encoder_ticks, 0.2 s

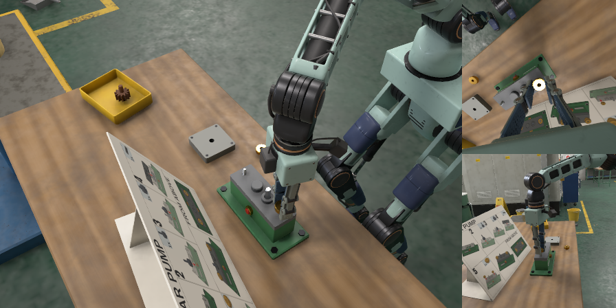R joints 2 52 43 66 -35 74 -130, 612 204 119, 0 -2 -100, 20 98 -2, 27. Torso joints 332. Camera 926 619 840, -29 -60 -75, -89 45 -1
2074,2640,2535,2799,1655,2895,566,27,332

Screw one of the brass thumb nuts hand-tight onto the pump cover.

2074,2642,2533,2803,1654,2890,568,1,332
